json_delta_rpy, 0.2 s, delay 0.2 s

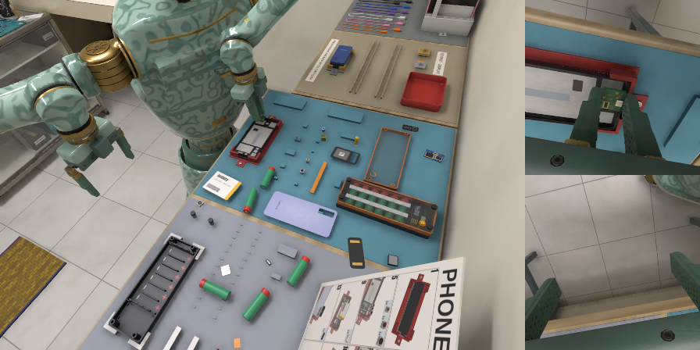R 342 -359 100, 0 1 -100, -50 87 1, 110. L 336 58 42, 10 13 -99, -47 88 6, 22. Base. Camera 941 -293 610, -56 31 -77, 57 81 -9

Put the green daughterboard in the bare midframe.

{"left": {"position": {"x": 0.8, "y": 0.3, "z": -2.9}, "grip": 0.18}}
